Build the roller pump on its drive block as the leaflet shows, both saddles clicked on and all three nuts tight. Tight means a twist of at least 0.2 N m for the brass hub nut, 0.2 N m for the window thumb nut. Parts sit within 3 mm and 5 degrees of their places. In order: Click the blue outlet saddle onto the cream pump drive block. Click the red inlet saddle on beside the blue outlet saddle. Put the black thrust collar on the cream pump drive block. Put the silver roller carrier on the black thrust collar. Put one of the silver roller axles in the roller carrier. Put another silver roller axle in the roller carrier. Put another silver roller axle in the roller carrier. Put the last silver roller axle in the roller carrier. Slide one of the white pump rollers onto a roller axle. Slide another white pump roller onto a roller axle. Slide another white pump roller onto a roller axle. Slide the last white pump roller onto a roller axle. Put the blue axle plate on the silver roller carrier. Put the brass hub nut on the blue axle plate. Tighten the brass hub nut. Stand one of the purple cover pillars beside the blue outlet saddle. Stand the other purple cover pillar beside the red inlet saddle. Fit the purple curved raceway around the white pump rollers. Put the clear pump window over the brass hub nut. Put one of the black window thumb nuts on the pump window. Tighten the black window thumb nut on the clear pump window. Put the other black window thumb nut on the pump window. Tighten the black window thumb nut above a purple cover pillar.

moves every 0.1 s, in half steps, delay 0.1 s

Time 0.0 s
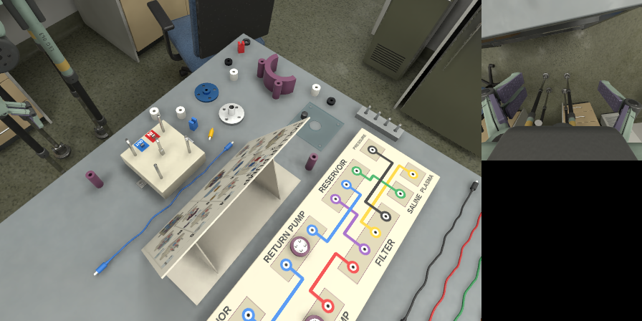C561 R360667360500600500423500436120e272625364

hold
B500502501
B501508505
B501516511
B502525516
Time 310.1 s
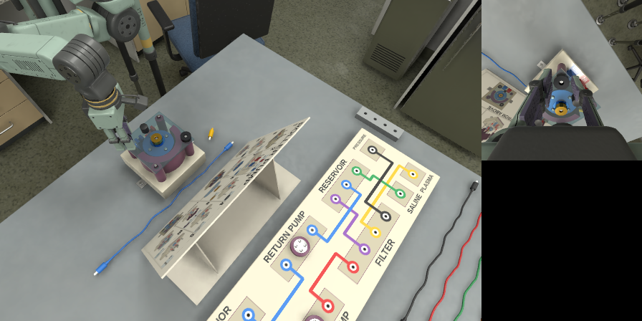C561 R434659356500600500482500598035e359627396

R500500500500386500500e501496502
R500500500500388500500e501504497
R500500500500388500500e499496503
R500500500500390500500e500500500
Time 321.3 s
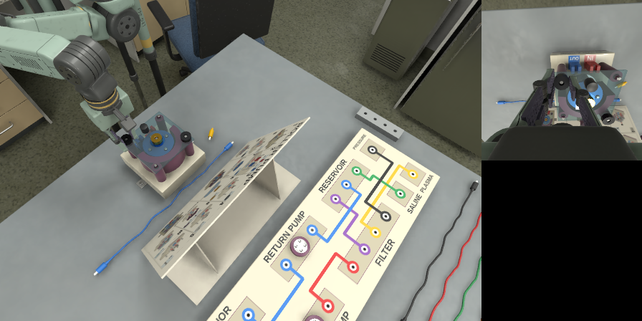C561 R434660356500600500574500567025e359623398

R501500502500614500500e498500501
R501500502500612500500e500500500
R501500502500612500500e499506498
R501500502500614500500e500508496
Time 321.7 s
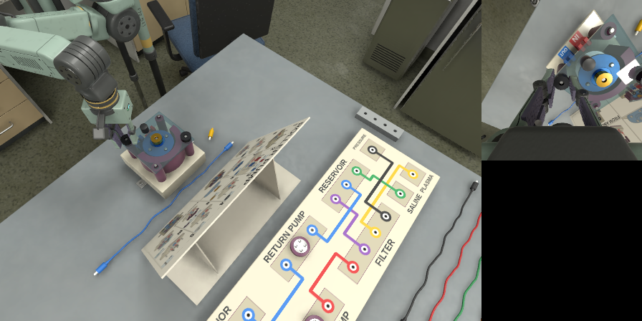C561 R434660356500600500600500492025e359623399

R501500502500614500500e499504498
R501500502500612500500e498500501
R501500502500612500500e498500501
R501500502500610500500e498500501
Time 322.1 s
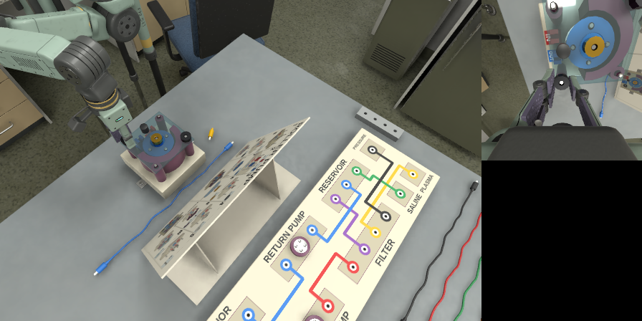C561 R434660356500600500562500422025e359623398

R501500502500612500500e498500501
R501500502500604500500e499498503
R501500502500566500500
R501500502500524500500
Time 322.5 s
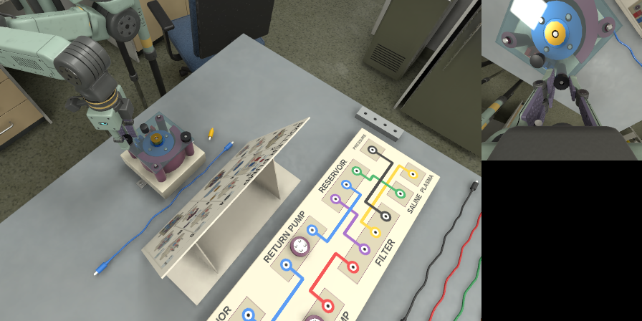C561 R434660356500600500491500400025e359623398

hold
hold
R501500502500500500510
hold
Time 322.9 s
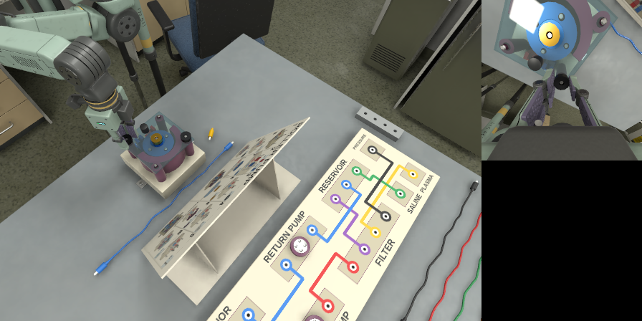C561 R434660356500600500486500401025e359622399

hold
hold
R500500500499492498500
R500500500499456498500
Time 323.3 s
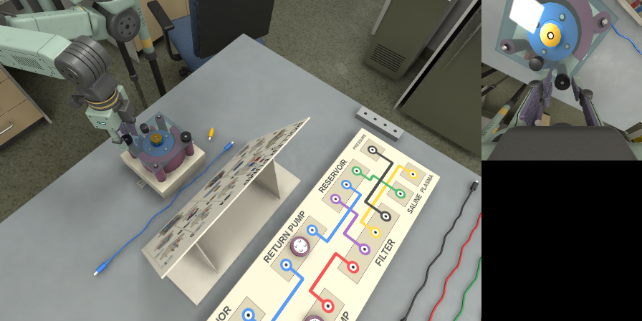C561 R434660356500600500487500401035e359622399

R500500500500416500500
R500500500501396502500
R502500499500392500500e502508495
R500500500500392500500e500502500
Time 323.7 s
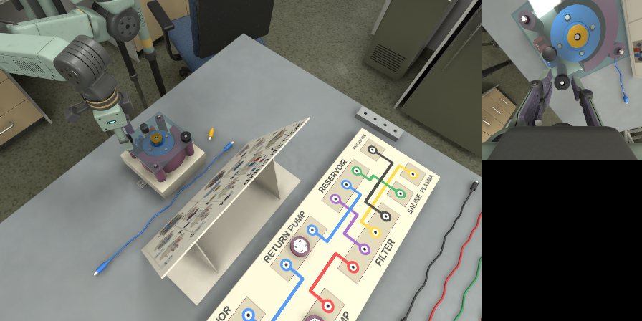C561 R434660356500600500545500411035e359627396

R498500501498394501500e499496503
R500502500500392500500
R500500500500392500500e500498500
R502500499500394500500e500498500
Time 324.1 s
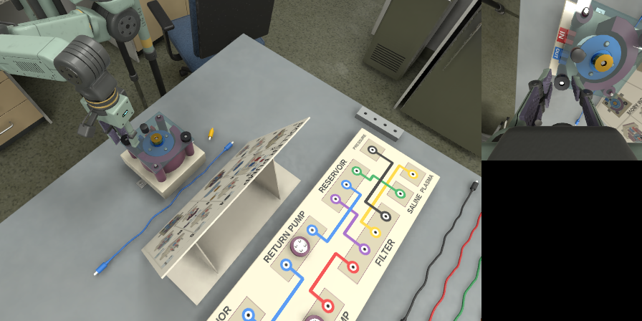C561 R434660356500600500595500468035e359628396

R500498500500392500500e500490504
R500500500500394500500
R500500500500392500500e498502501
R500502500500392500500e498502501
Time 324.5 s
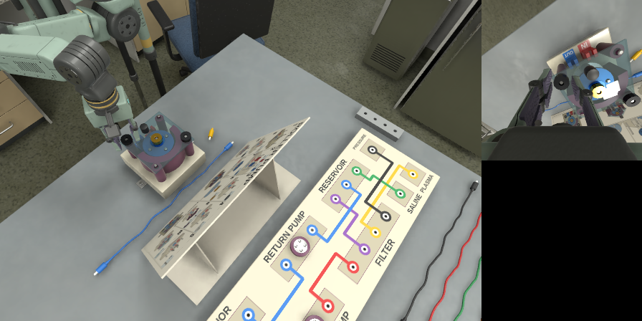C561 R434660356500600500593500536035e359628396

R500500500500392500500e498494505
R500500500500394500500e499498503
R500500500500392500500e499494503
R500500500500392500500e498500501
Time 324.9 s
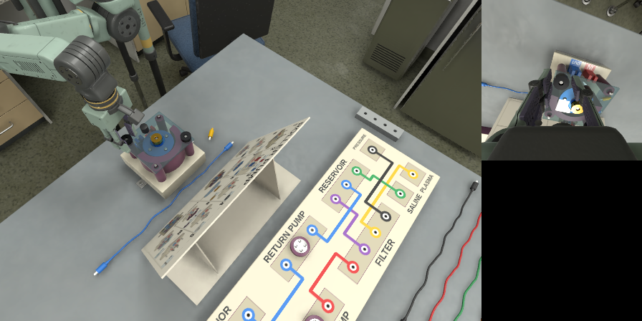C561 R434660356500600500531500595035e359627396

R500500500500394500500e500508496
R500500500500394500500e500502500
R500500500500394500500e500500500
R500500500500394500500e499496503
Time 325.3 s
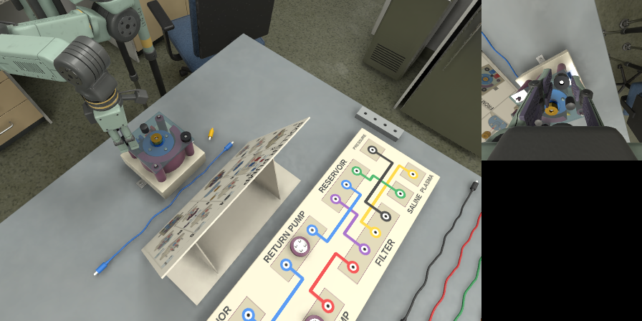C561 R434660356500600500455500589035e359627396

R500500500500392500500e500500500
R500500500500394500500e499496503
R500500500500392500500
R500500500500390500500e500498500
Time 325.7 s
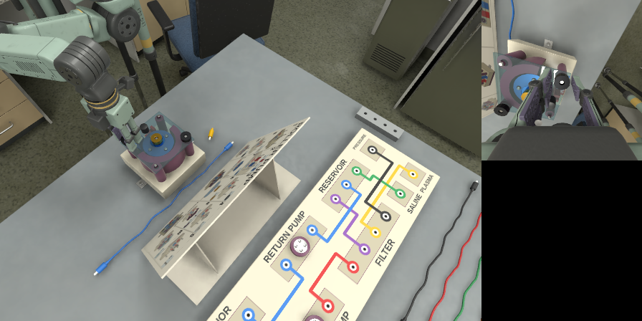C561 R434660356500600500405500531035e359627396

R500500500500392500500e500500500
R500498500500394500500e499498503
R500500500500400500500e500500500
R500500500500436500500
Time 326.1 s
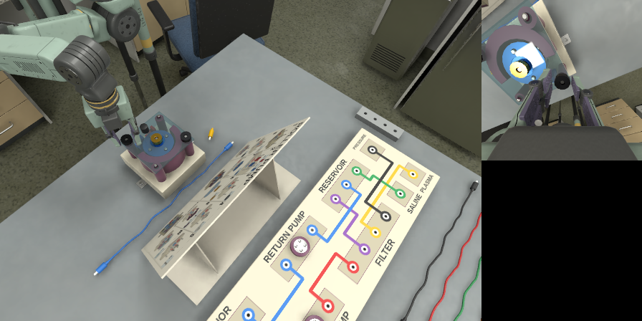C561 R434660356500600500411500454035e359628396

R500500500
hold
R500500500500500500465
R500500500
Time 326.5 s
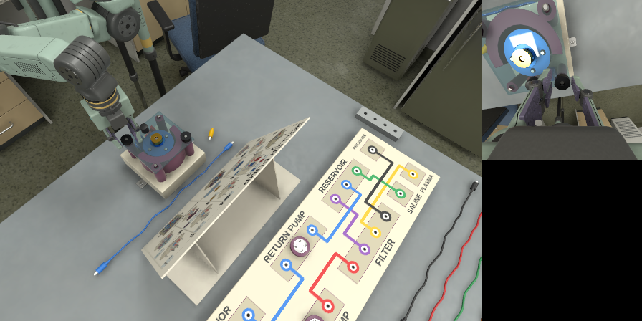C561 R434660356500600500421500438035e359628396

hold
hold
hold
hold
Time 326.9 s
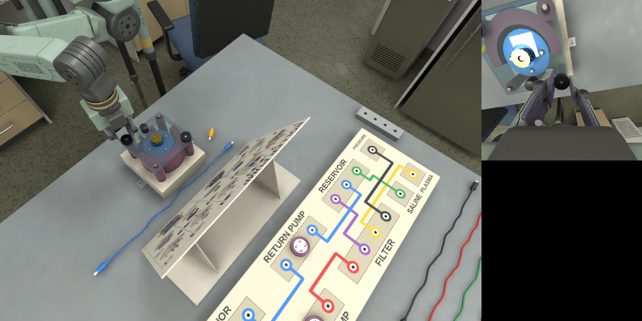C561 R434660356500600500421500438026e359628396

R503500501500508500500
R503500501500544500500
R503500501500584500500
R503500501500602500500
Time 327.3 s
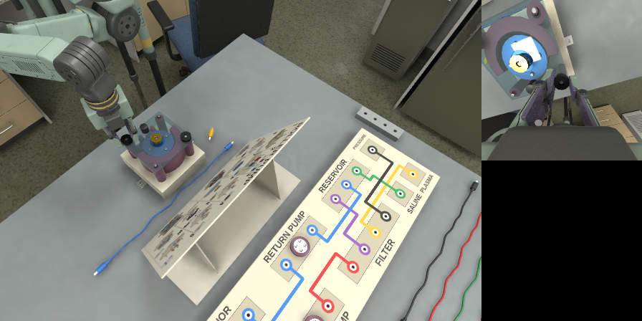C561 R434660356500600500410500456025e359627396

R503500501500608500500e498482512
R503500501500610500500e499498503
R503500501500610500500e500502500
R503500501500606500500e500500500
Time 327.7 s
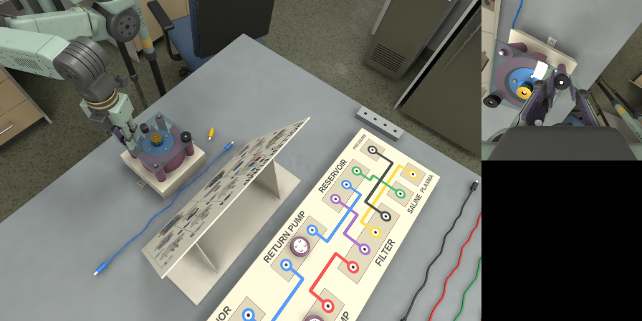C561 R434660356500600500405500532025e359623398

R503500501500608500500e500500500
R503500501500608500500e500500500
R503500501500610500500e500500500
R503500501500610500500e500500500
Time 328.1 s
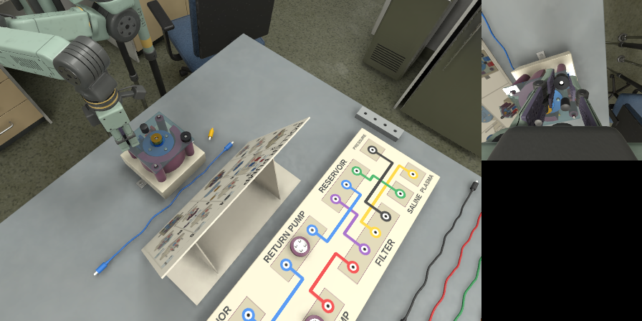C561 R434660356500600500454500589025e359623398

R500500500500610500500e500500500
R500500500500608500500e499504498
R501500502500608500500e498500501
R501500502500608500500e500500500
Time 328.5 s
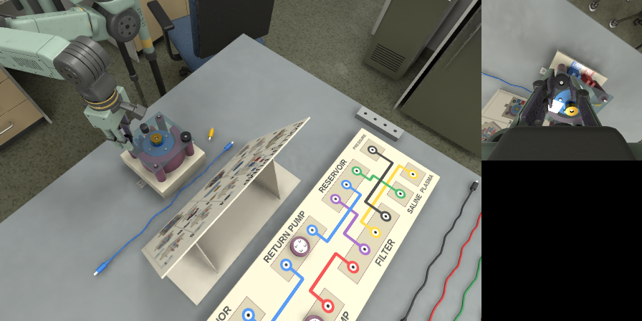C561 R434660356500600500533500595025e359623398

R501500502500606500500e500500500
R501500502500606500500e500500500
R501500502500606500500e501496502
R501500502500606500500e499496503
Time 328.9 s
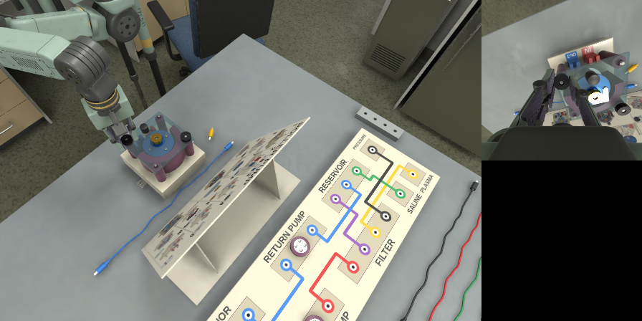C561 R434660356500600500589500545025e359623398

R501500502500608500500e499496503
R501500502500606500500e500500500
R501500502500608500500e500502500
R501500502500606500500e500500500
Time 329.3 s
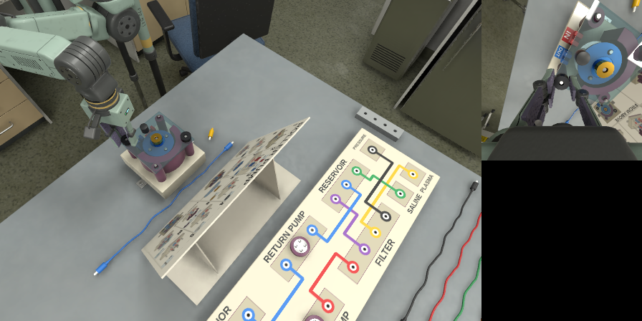C561 R434660356500600500595500467025e359623398

R501500502500598500500e499496503
R501500502500564500500
hold
hold
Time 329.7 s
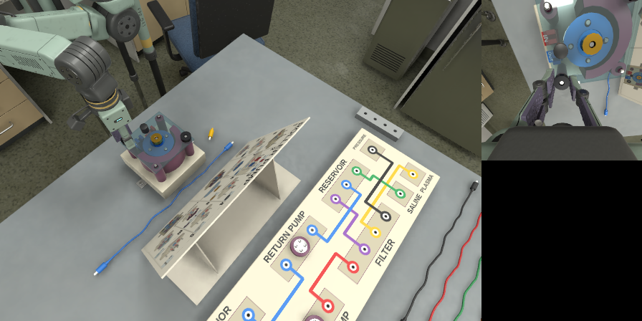C561 R434660356499600499563500422026e359622399

hold
R501498502501530497500e499504498
R501498502501554497500e500512494
R501498502500542500500
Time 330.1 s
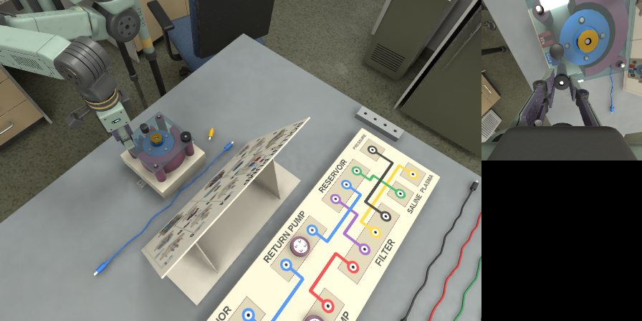C561 R434660356500600500551500414026e359622399

hold
R501498502500504500500
hold
R501498502500508500500
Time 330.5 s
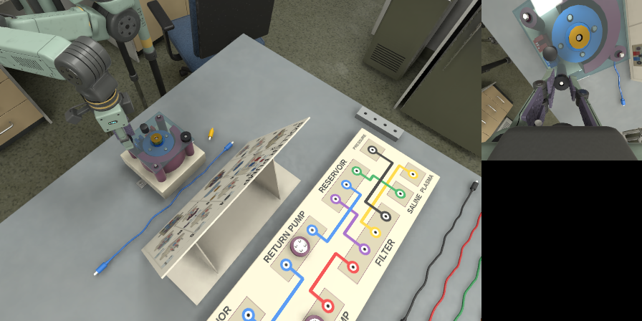C561 R434660356500600500540500408025e359623398

R501498502500540500500e500500500
R501498502500570500500e499506498
R501498502500556500500
hold
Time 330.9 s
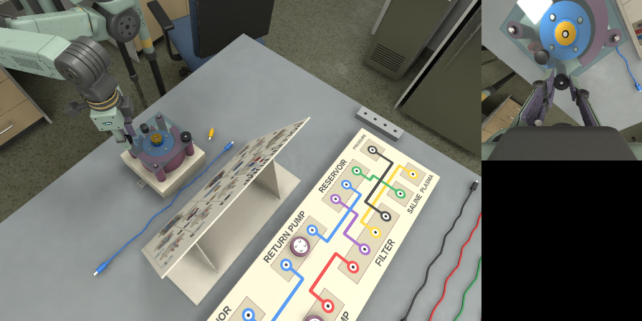C561 R434660356500600499509500400026e359623398

hold
hold
R501500502500502500510
R501500502500502500508
hold
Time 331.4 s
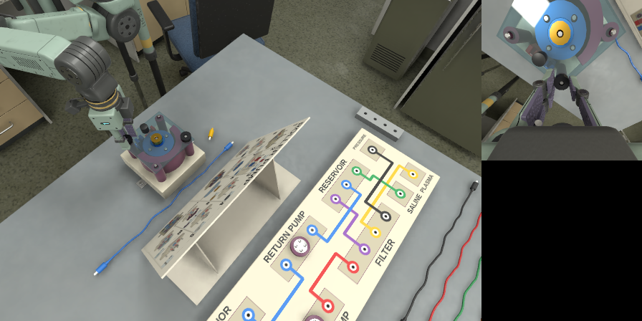C561 R434660356500600500505500400026e359623398

hold
hold
hold
R500482500
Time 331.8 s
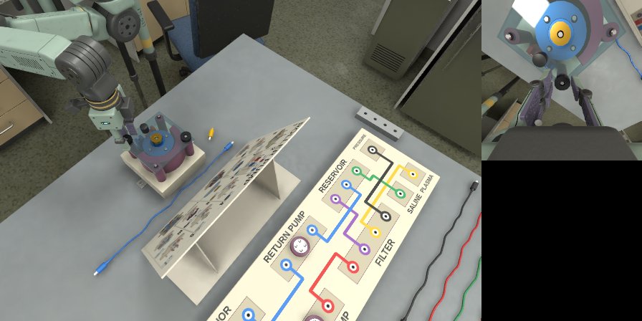C561 R434660356499600500505500400034e359623398

R499462503e506494498
R491442521e501502497
R482434540500500500526e490500506
R472446557e475492523
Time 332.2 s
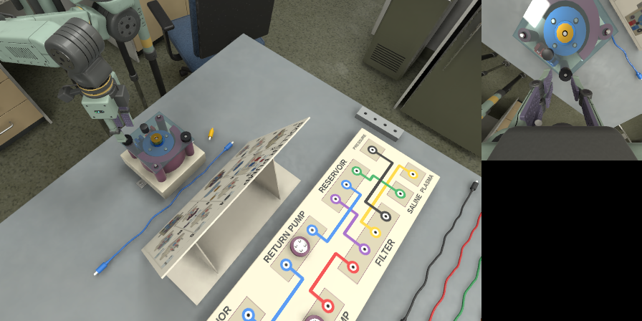C561 R433651359500600499505499400034e359622398

R468466565
R475482554
R484490535
R493498516
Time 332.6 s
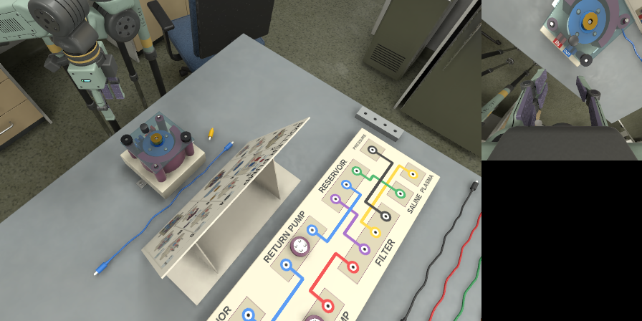C561 R427644370500600499504499400058e353621404

R498500505
hold
hold
hold
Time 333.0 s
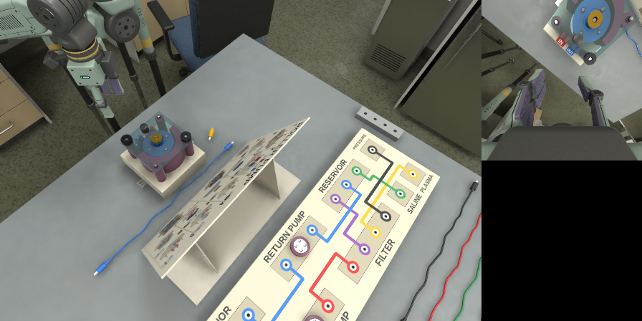C561 R427644372500600500504500400060e352620405

hold
hold
hold
hold
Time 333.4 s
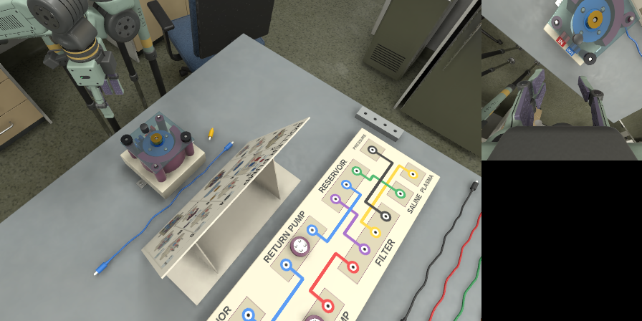C561 R427644372500600500504500400060e352620405

done
